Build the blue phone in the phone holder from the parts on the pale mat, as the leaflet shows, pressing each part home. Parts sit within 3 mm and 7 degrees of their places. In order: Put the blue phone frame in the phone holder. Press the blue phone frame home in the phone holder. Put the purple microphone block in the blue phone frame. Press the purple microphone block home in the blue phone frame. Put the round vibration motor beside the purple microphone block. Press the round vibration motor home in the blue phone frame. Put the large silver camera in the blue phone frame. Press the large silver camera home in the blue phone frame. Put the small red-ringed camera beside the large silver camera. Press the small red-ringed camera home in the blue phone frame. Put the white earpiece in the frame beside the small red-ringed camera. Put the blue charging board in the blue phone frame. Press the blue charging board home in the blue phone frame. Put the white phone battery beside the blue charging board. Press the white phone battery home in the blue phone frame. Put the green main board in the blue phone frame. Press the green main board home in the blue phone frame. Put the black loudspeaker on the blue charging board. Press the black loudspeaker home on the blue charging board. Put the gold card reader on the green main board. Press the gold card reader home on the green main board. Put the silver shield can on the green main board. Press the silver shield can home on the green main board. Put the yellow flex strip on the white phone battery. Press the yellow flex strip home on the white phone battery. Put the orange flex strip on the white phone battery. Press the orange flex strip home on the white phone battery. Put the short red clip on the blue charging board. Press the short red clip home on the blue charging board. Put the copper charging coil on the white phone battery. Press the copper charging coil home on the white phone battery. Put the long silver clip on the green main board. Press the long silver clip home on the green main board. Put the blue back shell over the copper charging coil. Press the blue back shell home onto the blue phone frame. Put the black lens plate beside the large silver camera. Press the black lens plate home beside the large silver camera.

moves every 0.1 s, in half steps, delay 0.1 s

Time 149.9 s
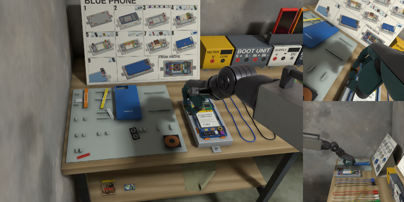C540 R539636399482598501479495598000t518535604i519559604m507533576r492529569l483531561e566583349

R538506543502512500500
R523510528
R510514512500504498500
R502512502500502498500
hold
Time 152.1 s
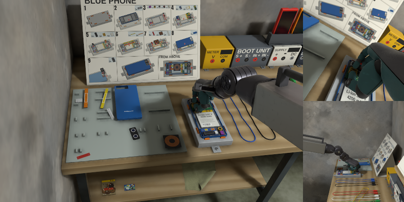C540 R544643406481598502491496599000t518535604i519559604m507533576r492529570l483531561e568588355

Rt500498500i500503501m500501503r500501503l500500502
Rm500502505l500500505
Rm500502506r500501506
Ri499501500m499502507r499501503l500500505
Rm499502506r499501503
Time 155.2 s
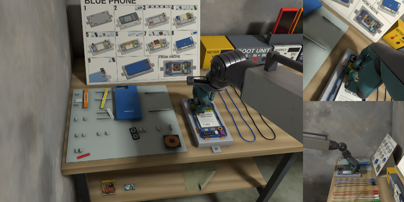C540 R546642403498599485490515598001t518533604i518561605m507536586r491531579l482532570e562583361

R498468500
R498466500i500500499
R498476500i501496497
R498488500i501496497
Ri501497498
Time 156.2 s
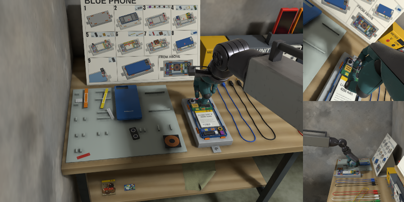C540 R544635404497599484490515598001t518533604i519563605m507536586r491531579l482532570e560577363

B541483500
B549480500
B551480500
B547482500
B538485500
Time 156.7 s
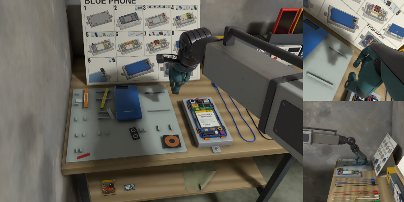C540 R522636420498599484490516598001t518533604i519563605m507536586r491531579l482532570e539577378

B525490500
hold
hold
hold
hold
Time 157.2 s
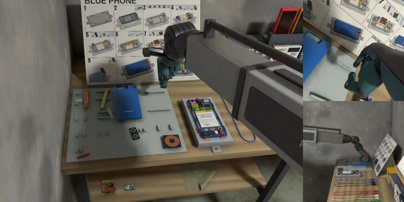C540 R518635423498599484490516598001t518533604i519563605m507536586r491531579l482532570e534577382

hold
hold
hold
R484500497502500502500t500498500i500502500
R464500494502498502500
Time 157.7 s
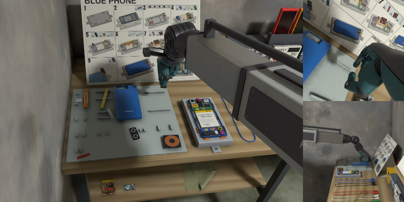C540 R516636423497599484490515598002t518532604i519563605m507536586r491531579l482532570e533577382

R437500490503496505500
R413498487506496510500
R399500484506496511500
R393500482506496511500
R391500482505496513500
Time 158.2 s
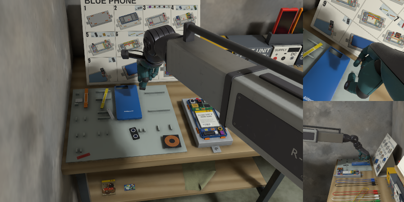C540 R494636420490599488486510598004t518531604i519564605m507536586r491531579l482532570e518579378

R392498480507496514500
R392500480507494514500
R393500482506494511500
R395502485506496511500
R401506484505496513500
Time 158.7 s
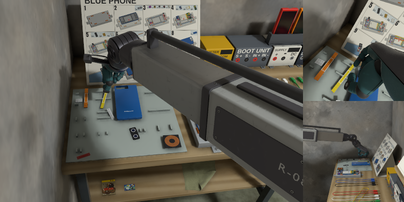C540 R466636415480598493481503598004t518531604i519564605m507536586r491531579l482532570e499581373

R423518487504496511500
R447530490503498507500
R472532496
R488526497
R498514500500500502500
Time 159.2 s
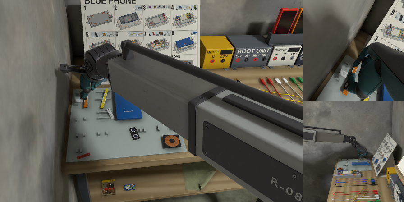C540 R453642413475597494479500598004t518531604i519564605m507536586r491531579l482532570e490588371

hold
R500500500
hold
R498502500
R494508499
R490516498500498500500
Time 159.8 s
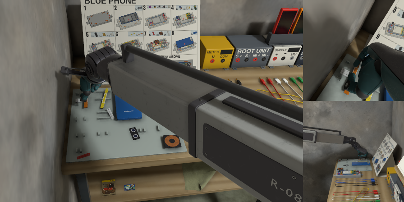C540 R453643413474596494479500598004t518531604i519564605m507536586r491531579l482532570e490589371

R488522497
R488522497
R492520498
R498516500
R500512500
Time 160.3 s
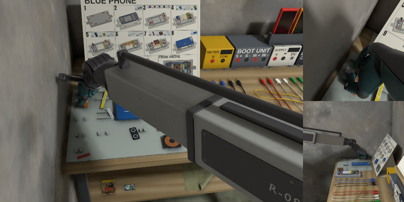C540 R451648412474596494478500598004t518531604i519564605m507536586r491531579l482532570e489594371

R500508500
hold
Ri499500500
Rt500502500i500498500
Rt499505500i500495499
Rt500505500
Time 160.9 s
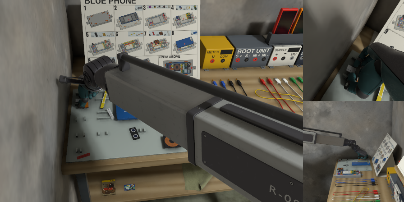C540 R451649412474596494478500598001t518533604i518562605m507536586r491531579l482532570e489595371

Ri501495499
R498500502t500498499i500499499
Rt500501498i500497499m500499498r500499497l500500499
Rm500498496r500499496l501499497
Rm500498496r500499496l501499496
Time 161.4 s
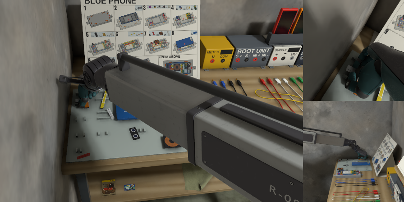C540 R451649413474596494478500598000t518534604i519559604m507535585r491531577l482532568e489595371

Rt500502499m500499496r500499496
Rm500499497r500499496l501500498
Ri501497498m500500497r500499496l501500498
R500500500
R500490500
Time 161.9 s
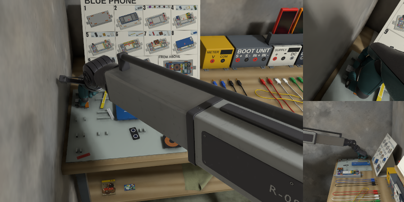C540 R451649413474596494478500598000t518534604i519560604m507534579r491529572l483531564e489595371

R502478498
R515458497
R531444497
R560446497
R583460496500502500500
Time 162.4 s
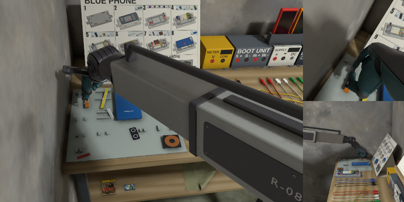C540 R458639412474596494478500598000t518534605i519560604m507534579r491529572l483531563e496585370

R596480493
R598494493
R600500493
R600500493500502498500t500502498m500500499r500500498
R600500493m500500498r500500497
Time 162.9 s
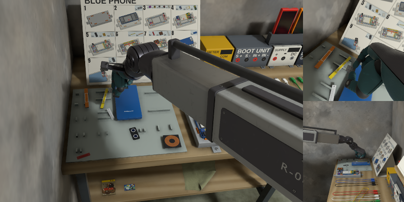C540 R484636411474596495480500598000t518534604i519560604m507534579r491529572l483531563e519583366

R600502493
R600502493498502500500
R600502493
R600500493l501500500
R599500495500502498500i500496498m500499499r500500497
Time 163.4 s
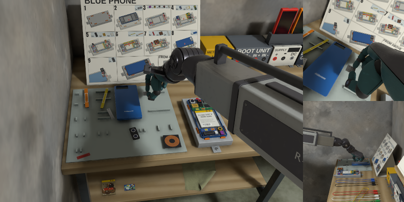C540 R512636409474596495481500598000t518535604i519560604m507534577r492529571l483531563e542582363

R599500495l501500499
R600502493m500499499r500500497
R600502493500502500500m500500499
R600500493
R598500493
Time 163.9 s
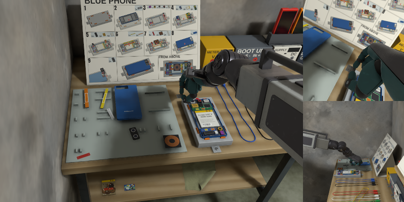C540 R539636408473596496483500598000t518535604i519560604m507533576r492529569l483531561e565582360

R592502494498502498500
R575506496
R552510497
R527514498
R508514500
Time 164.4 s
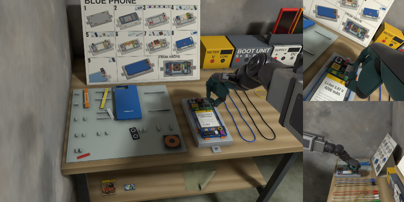C540 R556638407474596495483500599000t518535604i519560604m507533576r492529569l483531561e579584359

R500510500t499501499i501497499m500500501r500500499l500500502
Rm500500502
Ri501496498r500501500
hold
hold
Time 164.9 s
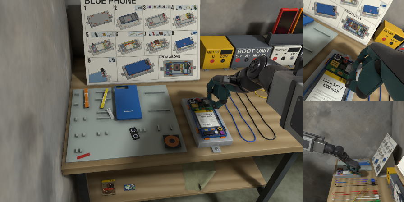C540 R556639407474596495484500599000t518535604i519560604m507533577r492530570l483531562e579585359

hold
R498498500
R498498502
hold
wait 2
R498508500505504507500
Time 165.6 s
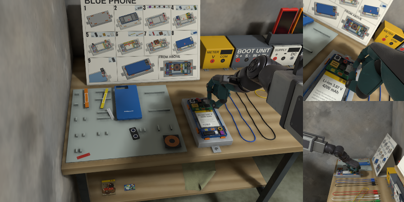C540 R556639407474596495484500599000t518535604i519560604m507533577r492530570l483531562e579584359

R498516502508506512500
R498516502
R498510500502502502500
R498506500
hold
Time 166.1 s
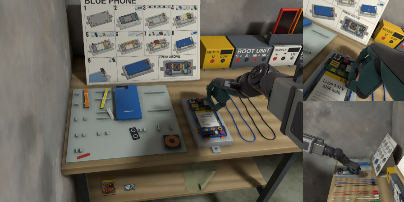C540 R556642407469595499487496599000t518535604i519560604m507533577r492530570l483531562e580589357

R498500500
hold
R498500500
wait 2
R498502500
R498504500500500498500
hold
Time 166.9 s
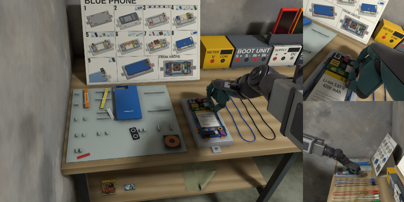C540 R556643407469595499487496599000t518534605i519560604m507533577r492530570l483531562e580589357

Ri500498499
Rt500501500i500499500
Rt500499500i500501500r499500500
Rr499500500
Rt500498500r501500500
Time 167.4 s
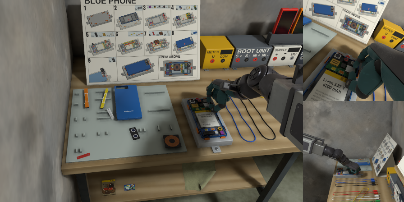C540 R556643407469595499487496599000t518534604i519560604m507533578r492530570l483531562e580589357

Ri500502500r501500500
Rt500498500i499503501m500501503r500500502l500500502
Rt500499500m500502506r499501503l500500504
Rm499502507r499500504l500500504
Rr499500504l500500504
Rr500501503l500501502
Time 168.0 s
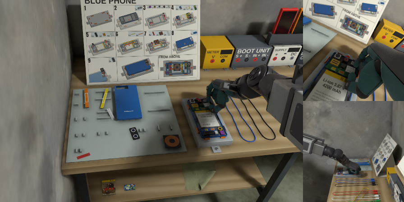C540 R556643407469595499487496599003t518532605i518563605m507535583r492531574l482530566e580589357

Rm500501501r500501502l500501502
hold
R498498500l500501502
R498492500
R498486500t500502499i500498499m500500502r500500501l500501502
R498490500499498496500t500506500i501495499
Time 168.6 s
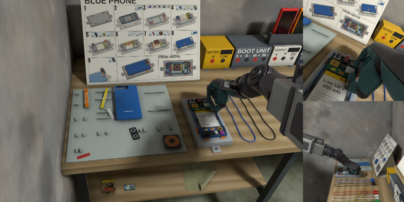C540 R556642408469595499487496599003t518532604i518563605m506536586r492531578l482532570e580588357

R496496499500496492500t500505500
R494498499499494485500
R492498498498492479500
R492498498499490475500t500499498i500497498m500500498r500500498l501500499
R490500498499492477500t500498500i500500499m500501500r500500499l501500500
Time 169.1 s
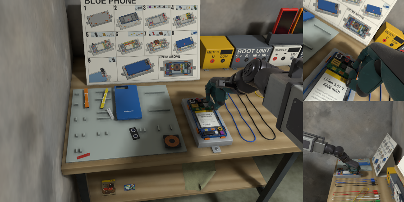C540 R556641407481598497481499598000t518537604i519559604m506536587r492531578l482532570e576586358

R492500498500494482500t500499500i500500499
R494500499501494488500t500502499i500498499m500500499r500499498l500500499
R496504499t500501500i500500501m500500501r499500500l500500501
R498508500t500501500i500499501m500499500
R498508500i500501501m500500501r500500501
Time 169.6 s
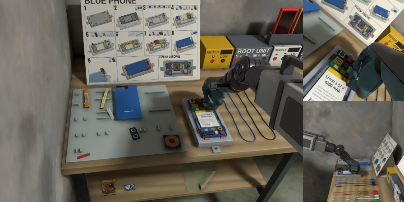C540 R555642407493600497476501597000t518537604i519557604m506536587r491531578l482532570e571585359

R498506500i500501500
hold
hold
R498502500500506500500t500500501
R498502500500510500500
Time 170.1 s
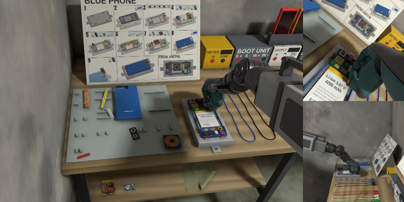C540 R555643407493600497478501598000t518538603i519558603m506536587r491531579l482532571e571585359

R498502500500510498500i499501501
R498502500500510498500i499502501
hold
R498502500500504500500
hold
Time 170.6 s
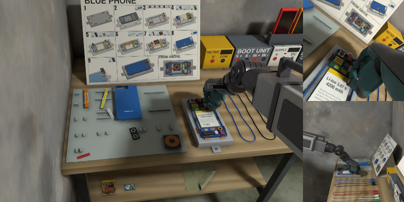C540 R555643407493600498485501599000t518538603i519558603m506536587r491531579l482532571e570585358

hold
R498504500i499502502
R498506500
R498508500t499499502
R498510500
R498510502
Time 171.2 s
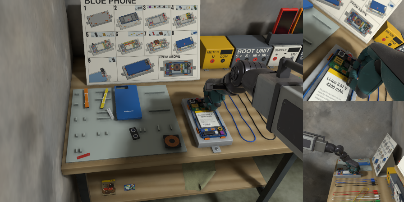C540 R555643407493600498485501599000t518538604i519558603m506536587r491531579l482532571e570586357

Rt500498502
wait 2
R498500500t500495503i499505503
R496488501498498500500i498506503
R484472500498492500500t499495502i498506502
R469462501500486500500t500499499i500501499
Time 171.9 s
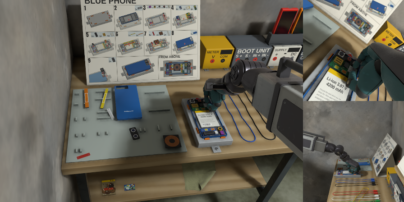C540 R555642407493600497484502599001t518534606i518562606m506536587r491531579l482532571e569583358

R447470500500476500500t500501498i500498498
R430486503500468500500
R419496505500464498500t500502499
R415498504502462500500i500499500
R416498502500462500500
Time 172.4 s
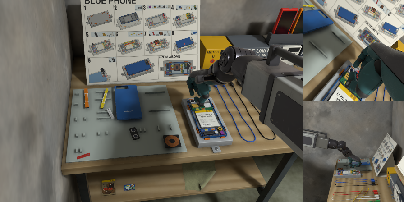C540 R539637407495600496460502592000t517535604i518561604m506536587r491531579l482532571e559580363

R416498502500462500500
R415500504500460500500
R415500504500460500500
R415500504500462502500
R414500501502462502500
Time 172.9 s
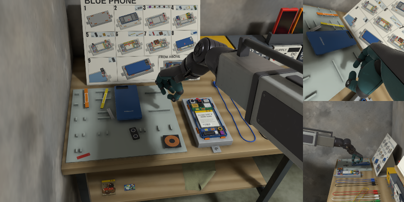C540 R517636408498600495431503572000t517535604i518561604m506536587r491531579l482532571e546580371

R415498504502462500500
R415498504500462500500
R415500504500462500500
R416500502500462500500
R414500501500462502500
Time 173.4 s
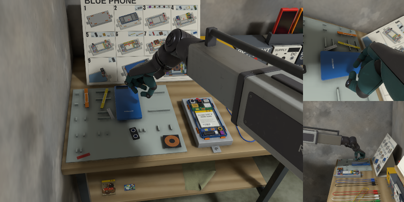C540 R495636409500600495410502544000t517535604i518561604m506536587r491531579l482532571e529580381

R416500502500462502500
R418500502502462500500
R421502503502464500500
R438512503500472500500
R457520501500482500500
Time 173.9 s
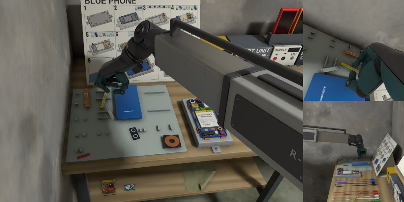C540 R474637409502600496401502512000t517535604i518561604m506536587r491531579l482532571e512582391

R478524499500490502500
R492522500
hold
R500504500
hold
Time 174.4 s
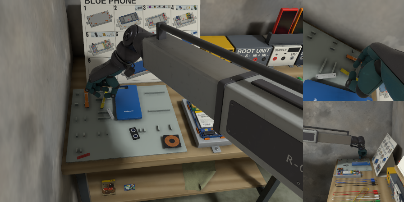C540 R470642409502600496400502505000t517535604i518561604m506536587r491531579l482532571e509585393

hold
R498510491
R498518483
R498522479
R498522481500502500500
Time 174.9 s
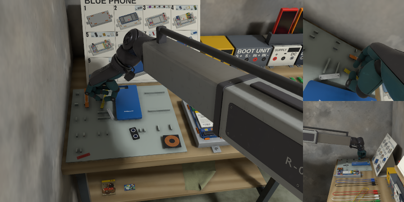C540 R470645407502600496400502506000t517535604i518561604m506536587r491531579l482532571e509588390

R496520489
R497516495
R498512500
R498508500
hold
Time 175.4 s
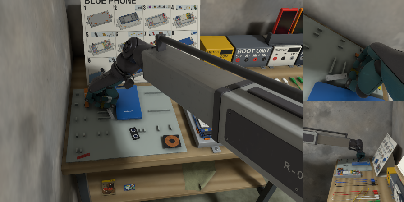C540 R470649405501600496400502506000t517535604i518561604m506536587r491531579l482532571e509592389

hold
Rt500502500i500497499
Rt500504500i501495499
hold
Rt500503500i501496499
Ri500496499
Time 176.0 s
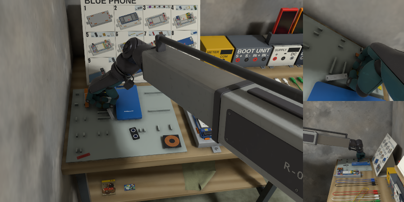C540 R470649405501600496400502506000t517539604i519556604m506536587r491531579l482532571e509592389

Rt500499499i500498499m500500499r500500498l501501499
Rt501501497i501498498m500498496r500499496l501500497
Rm500498496r500499496l501499496
Rt500504498i500497499m500498496r500499496l501499496
Rm500498496r500499496l501499496
